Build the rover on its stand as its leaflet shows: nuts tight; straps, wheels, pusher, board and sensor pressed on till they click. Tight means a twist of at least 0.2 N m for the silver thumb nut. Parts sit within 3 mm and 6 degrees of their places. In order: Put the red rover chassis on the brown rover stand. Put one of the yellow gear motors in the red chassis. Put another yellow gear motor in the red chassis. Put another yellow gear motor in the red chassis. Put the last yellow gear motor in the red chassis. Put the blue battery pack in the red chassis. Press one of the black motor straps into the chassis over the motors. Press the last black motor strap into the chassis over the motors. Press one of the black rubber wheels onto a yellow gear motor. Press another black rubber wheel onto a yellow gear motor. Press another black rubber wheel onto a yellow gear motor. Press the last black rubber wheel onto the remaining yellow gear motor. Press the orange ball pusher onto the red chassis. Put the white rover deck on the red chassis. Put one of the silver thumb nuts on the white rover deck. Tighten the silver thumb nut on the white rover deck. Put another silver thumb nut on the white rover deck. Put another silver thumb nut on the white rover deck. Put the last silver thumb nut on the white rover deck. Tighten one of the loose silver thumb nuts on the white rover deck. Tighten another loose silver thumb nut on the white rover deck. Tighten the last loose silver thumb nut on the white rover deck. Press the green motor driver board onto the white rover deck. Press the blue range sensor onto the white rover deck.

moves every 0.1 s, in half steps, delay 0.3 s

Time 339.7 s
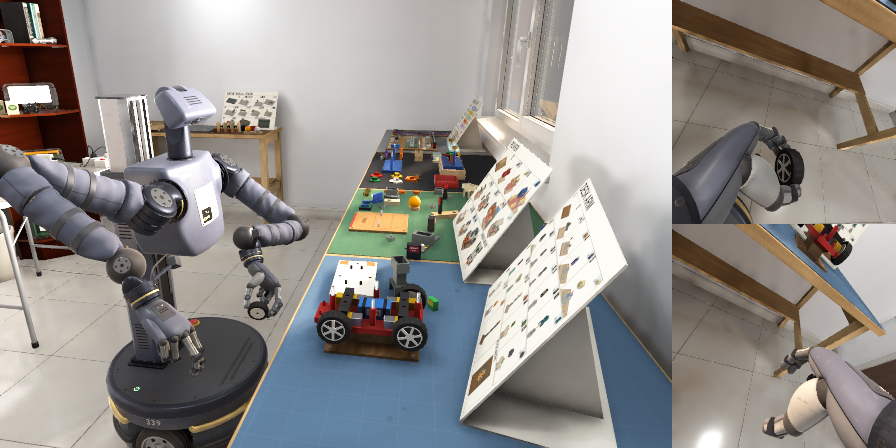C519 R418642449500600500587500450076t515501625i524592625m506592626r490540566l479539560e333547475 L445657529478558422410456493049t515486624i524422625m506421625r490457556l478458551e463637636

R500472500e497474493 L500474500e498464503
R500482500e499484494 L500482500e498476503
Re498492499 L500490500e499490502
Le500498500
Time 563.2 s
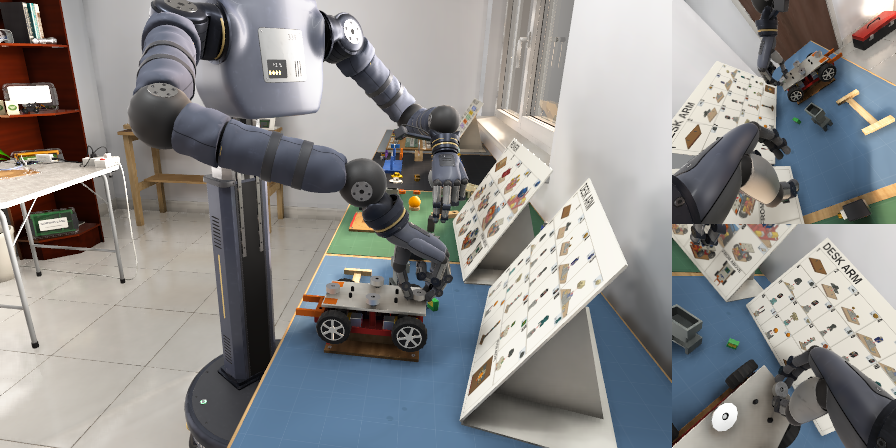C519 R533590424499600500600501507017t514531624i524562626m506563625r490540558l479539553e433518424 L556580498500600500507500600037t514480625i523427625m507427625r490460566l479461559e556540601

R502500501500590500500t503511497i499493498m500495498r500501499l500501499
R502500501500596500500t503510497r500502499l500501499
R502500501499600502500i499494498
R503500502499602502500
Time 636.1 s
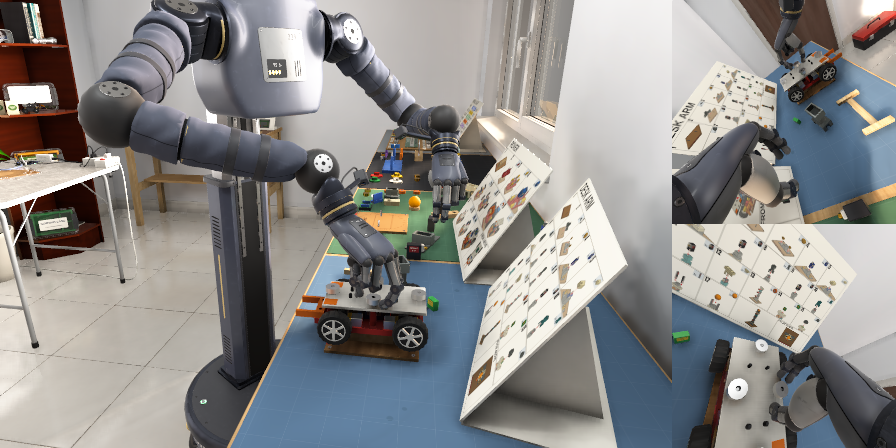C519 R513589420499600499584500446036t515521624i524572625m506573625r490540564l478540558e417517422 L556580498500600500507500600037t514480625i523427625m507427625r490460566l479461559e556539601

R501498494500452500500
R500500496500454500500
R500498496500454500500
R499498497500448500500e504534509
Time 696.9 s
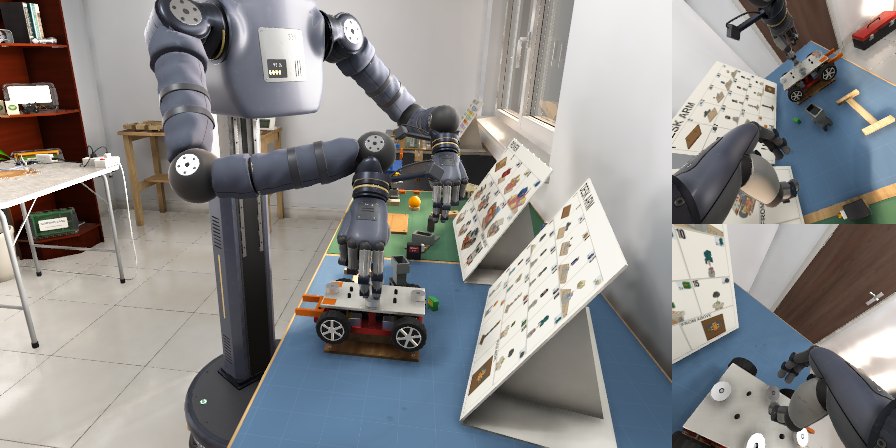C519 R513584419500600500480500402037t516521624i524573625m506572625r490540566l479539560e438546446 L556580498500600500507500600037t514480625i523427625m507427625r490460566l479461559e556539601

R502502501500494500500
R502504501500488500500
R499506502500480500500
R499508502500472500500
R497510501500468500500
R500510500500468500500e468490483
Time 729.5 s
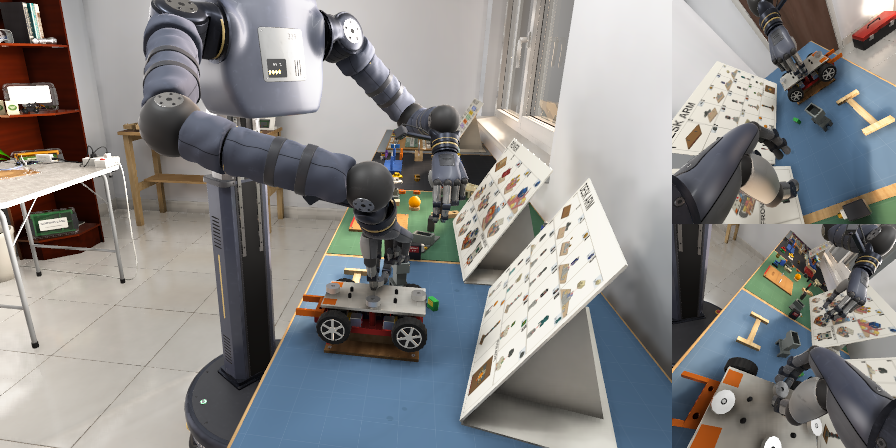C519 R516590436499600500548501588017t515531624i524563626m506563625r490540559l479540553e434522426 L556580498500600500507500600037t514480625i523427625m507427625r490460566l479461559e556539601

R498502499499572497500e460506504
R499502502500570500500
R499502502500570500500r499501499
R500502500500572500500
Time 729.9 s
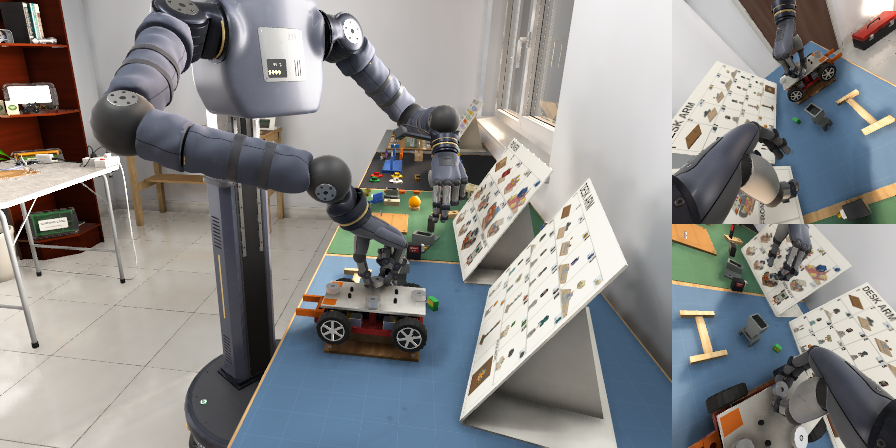C519 R516590436499600500594501533017t515531624i524563626m506563625r490541557l478541551e417521424 L556580499500600500507500600037t514480625i523427625m507427625r490460566l479461559e556539601

R500500500500582500500t501510497i499493497m500495498r500502499
R500500500498594499500
R500500500498602499500
R502500501497604501500t502512496i499492498m500494498
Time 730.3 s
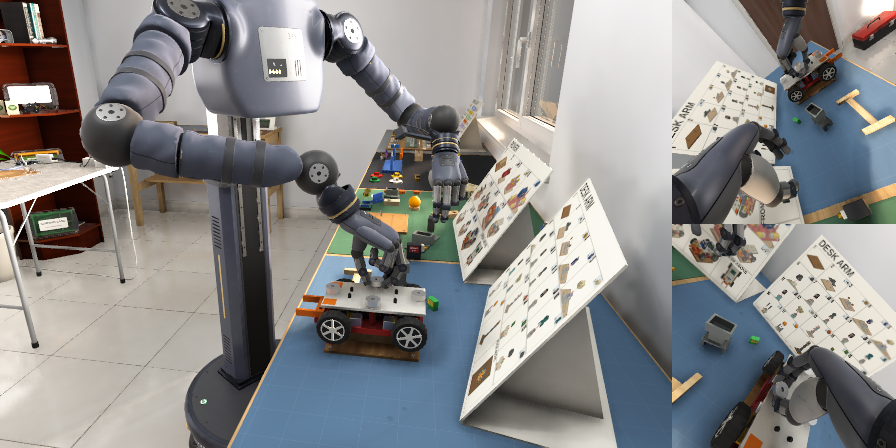C519 R516590436500600501599501487017t515531624i524563626m506563625r490542556l478542551e414526427 L556580498500600500507500600037t514480625i523427625m507427625r490460566l479461559e556539601

R503500502499606502500t502515496i498491498m500493498e574556555
R504500500499606502500t502516495
R504500500499606502500t502515495
R503500502499604502500t503514496i499493498m500494498
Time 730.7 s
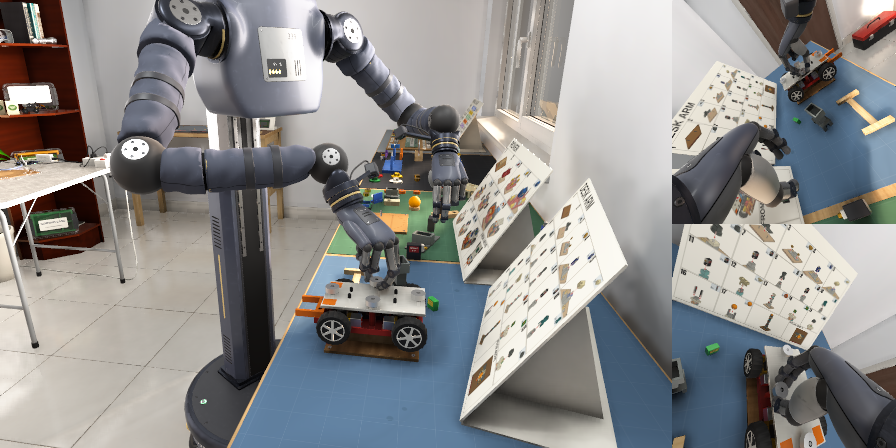C519 R516590436500600500556500417017t514531624i524562625m506563625r490543556l478542551e424543441 L556580498500600500507500600037t514480625i523427625m507427625r490460566l479461559e556539601

R502500504499574502500t503513497i499494498m500495498e570512543
R501500503501532503500t503512497
Rt503511497
Rt503510497i499494498m500495498
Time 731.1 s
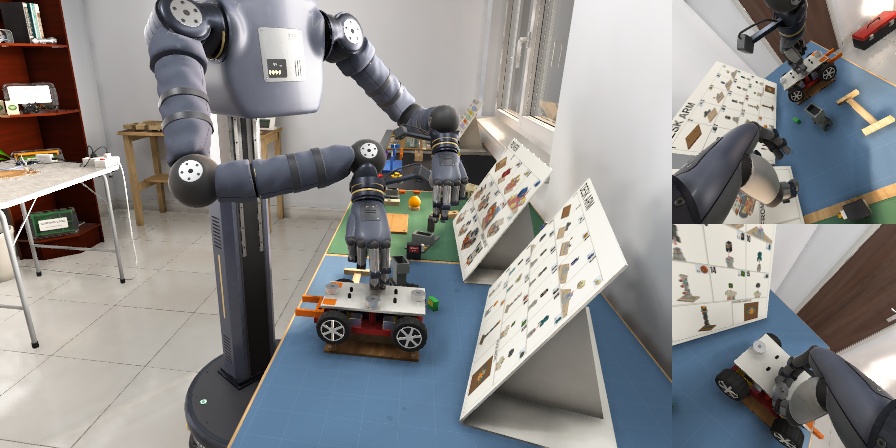C519 R517590436501600500483500401017t514530624i524562626m507563626r490543556l478542551e441550453 L556580498500600500507500600037t514480625i523427625m507427625r490460566l479461559e556539601

Rt503509497
R502500501t502510497
Rt502511497
Rt502513497i498493498m499494498
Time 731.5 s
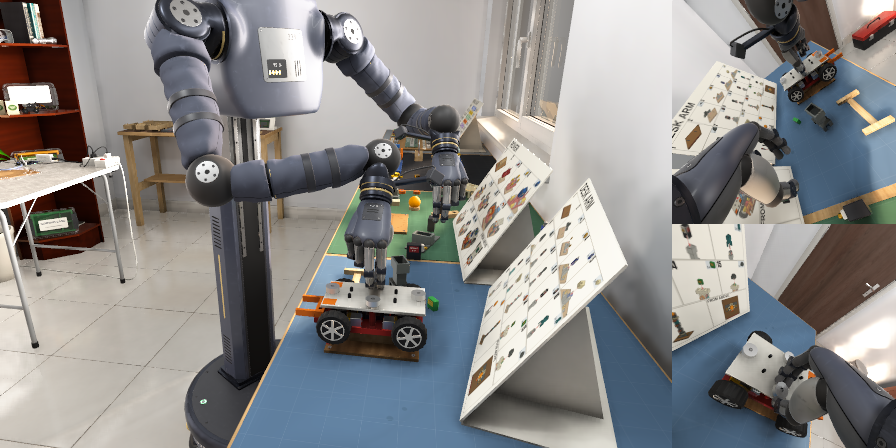C519 R516590436500600500476500403017t515530624i524562626m507563625r490543556l478542551e442550453 L556580498500600500507500600037t514480625i523427625m507427625r490460566l479461559e556539601

hold
hold
Rt503512497
Rt502510497i499493498m500495498
Rt501504499i500497499m500498499
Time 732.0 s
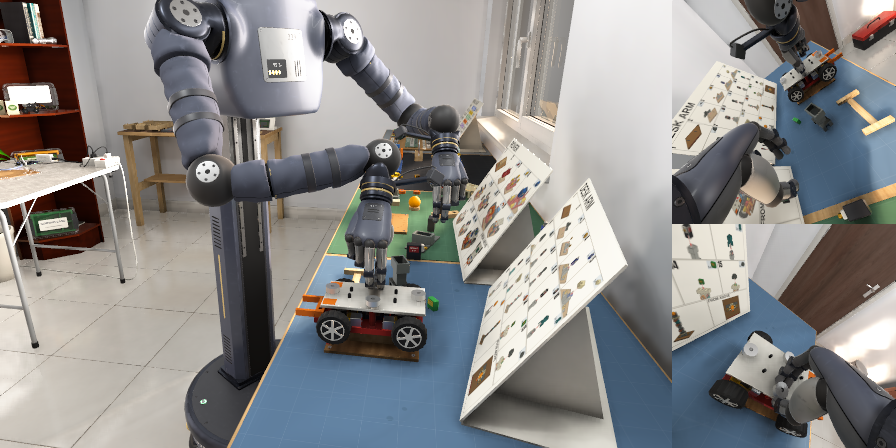C519 R517590436500600500476500403017t515531624i523562626m506563626r490543556l478542551e443550453 L556580498500600500507500600037t514480625i523427625m507427625r490460566l479461559e556539601

R500500500500498500500t500499500i500501500m500501500
R500500500500492500500t500498500i500502500m500502500
R500496500500486500500t500497500i499503500m500503500
R500496500500456500500t500496500i500504500m500504500
R498498499500418500500t500493500i500508500m500508500r500499502l500499501
R496500500500398500500m500506500r500498506l501498505e410468436
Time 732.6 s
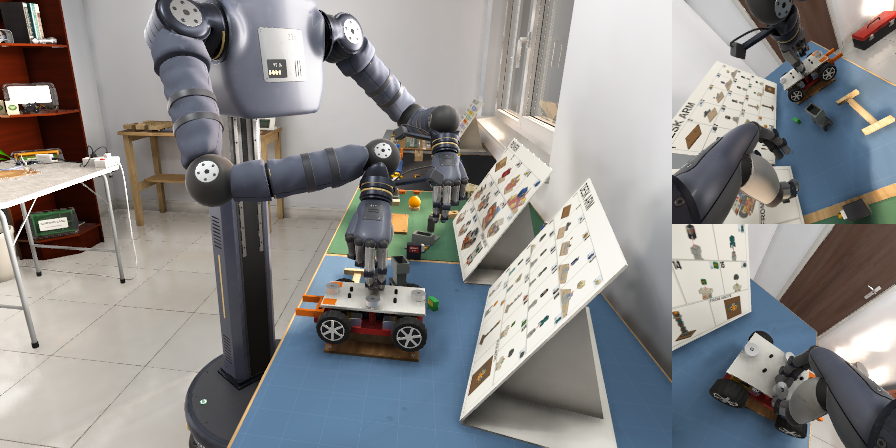C519 R517590436500600500479500402020t514529624i524564626m506565626r490543556l478542551e442549453 L556580498500600500507500600037t514480625i523427625m507427625r490460566l479461559e556539601

R496500500501392498500t501496500r500498504l500499504
R497500498501392498500r500497504l500499503
R498498499501392498500r500498504l500500502e431436441
R498498499503396499500t500499500
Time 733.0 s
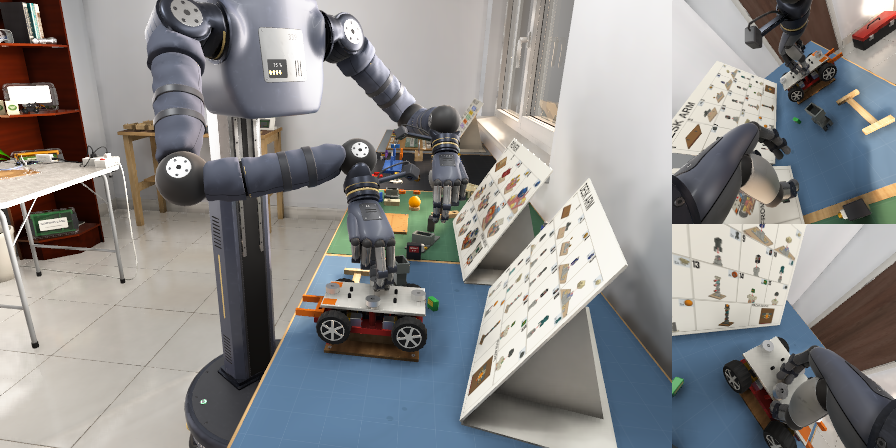C519 R517590436499600500531500405034t514523624i524571626m506572626r490542558l478540553e429546444 L556580498500600500507500600037t514480625i523427625m507427625r490460566l479461559e556540601

R499498497503404499500l500500502e474428451
R499498497501412498500r500500502
R500498496501420498500l500500502
R500498496503428499500r500501502l501499502
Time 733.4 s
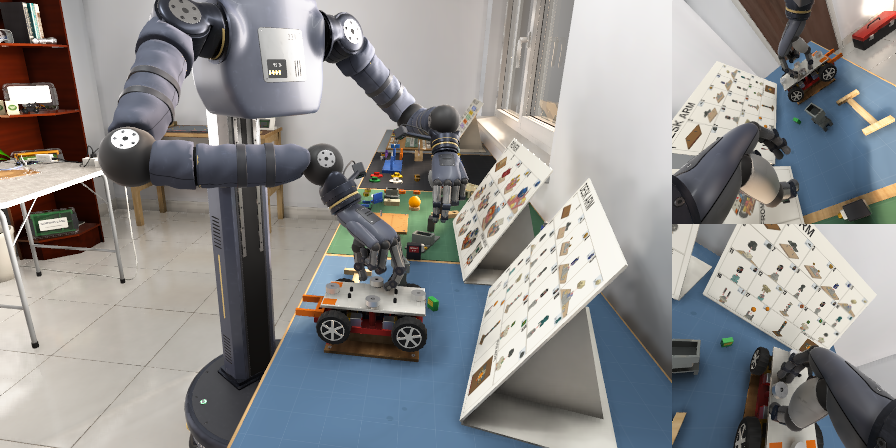C519 R516590436499600500590501456037t515521624i524573626m506573626r490539564l478540556e415533432 L556580498500600500507500600037t514480625i523427625m507427625r490460566l479461559e556539601

R501498494503430499500
R503498495501430498500
R502498497501430498500
R501498498501424498500
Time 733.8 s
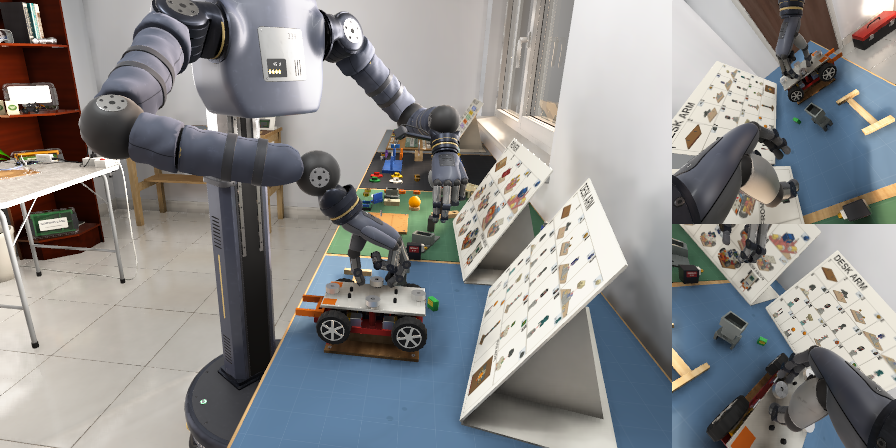C519 R516590436499600499599501516037t515521624i524573626m506573626r490540566l478539559e416521424 L556580498500600500507500600037t514480625i523427625m507427625r490460566l479461559e556539601

R502498501500412500500
R503500502500400500500
R504500500500394500500e606492518
R503500499499392502500
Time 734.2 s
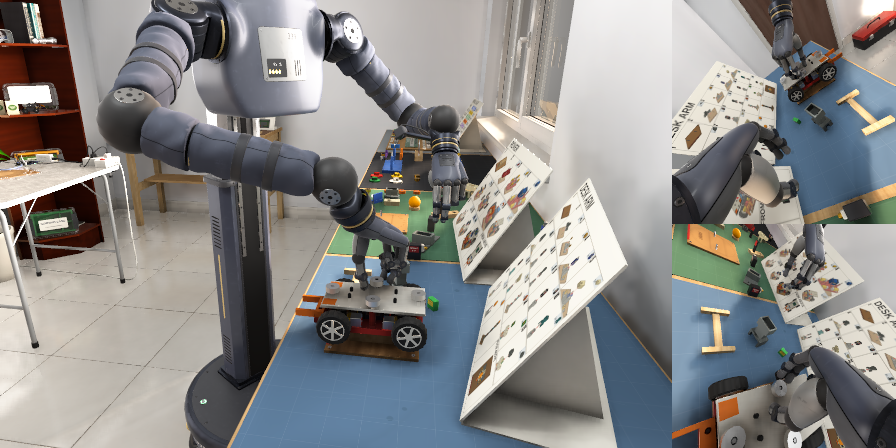C519 R516590435500600500576500565037t515521624i524573626m506573626r490540566l479539560e424520424 L556580498500600500507500600037t514480625i523427625m507427625r490460566l479461559e556539601

R503498499499392502500
R502500501499390502500e612474543
R500500500499390502500
R501498498497400501500
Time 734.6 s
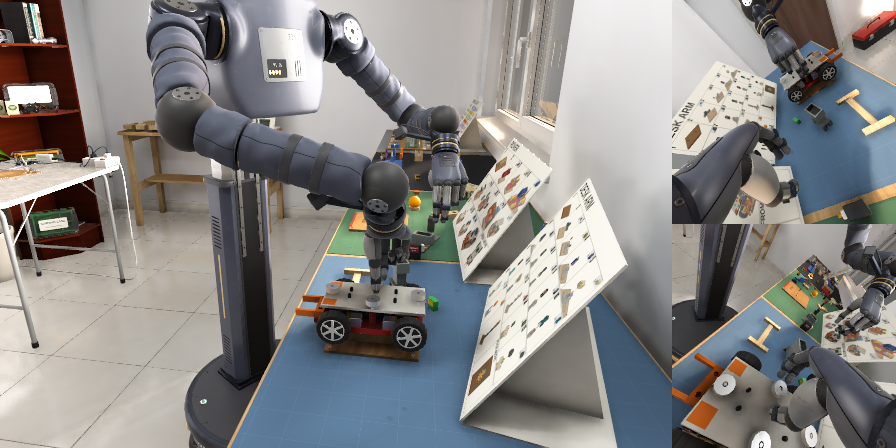C519 R517590435501600500498500600037t515521624i524573626m506573626r490540566l479539560e451519430 L556580498500600500507500600037t514480625i523427625m507427625r490460566l479461559e556539601

R501502498496430502500
R499504497496464502500
R499502497499486502500
hold
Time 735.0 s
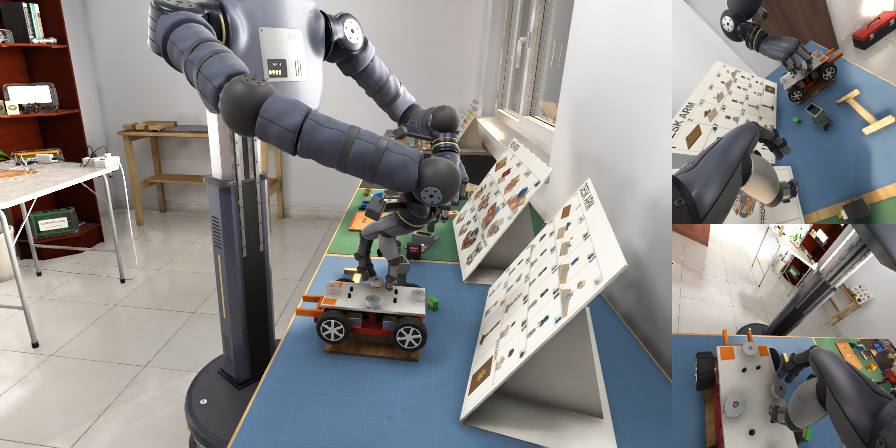C519 R517590436501600501435500576037t515521624i524573626m506573626r490540566l479539560e465515437 L556580498500600500507500600037t514480625i523427625m507427625r490460566l479461559e556539601

hold
hold
hold
hold
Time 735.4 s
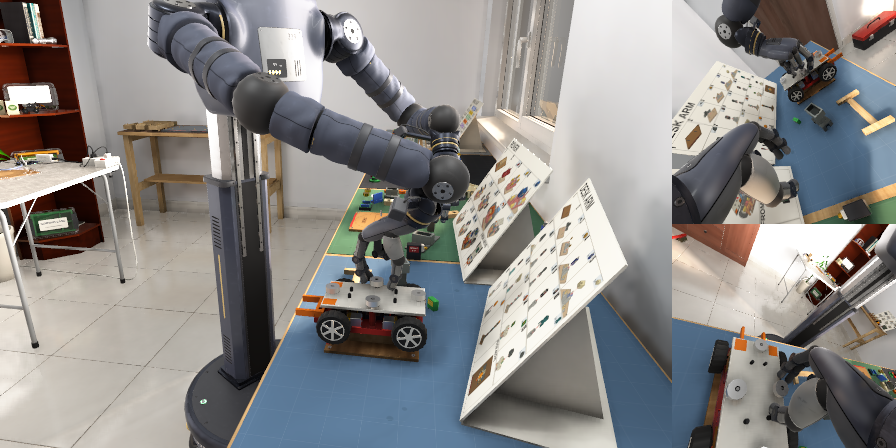C519 R517590435500600500423500564037t515521624i524573626m506573626r490540566l479539560e469515439 L556580498500600500507500600037t514480625i523427625m507427625r490460566l479461559e556539601

hold
Rt500508500i500490499m501491499
R499502502t500503500i500497499m500498499
Rt501513498i499493499m500493498r500500498l500501499
R498500499500502500500t500503500i500501500m500495500r499500500l500501500
R498500499500508500500t500502501i500502501m500496501
R500500500500516500500t499500501m500502501r500500501l500500501
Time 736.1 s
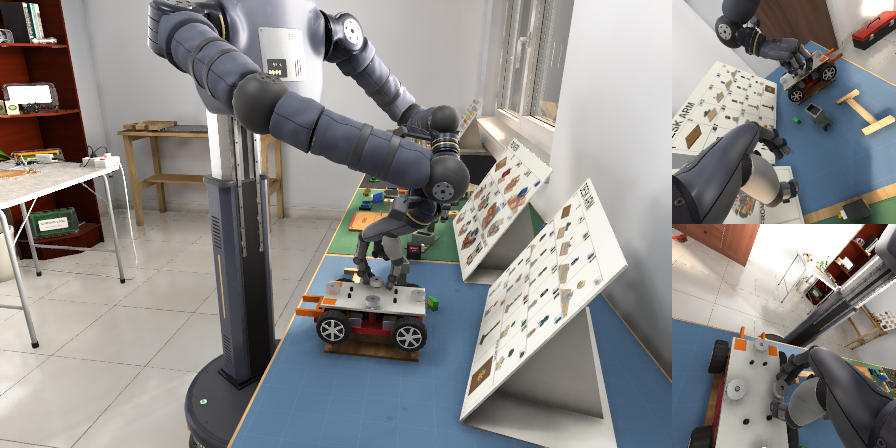C519 R517590435500600500423500564026t515527624i523567625m506568625r490540566l479539559e469515439 L556580498500600500507500600037t514480625i523427625m507427625r490460566l479461559e556539601

R501500498498530499500t500503500i500501500e485498486
R499500497498550499500t501511496i500493498m500493497r500500498l500500499
R497500498501576498500t502523491i499486496m500485495r500500497l500500497
R497500498501594498500t503529488i498483495m499482493l501500497
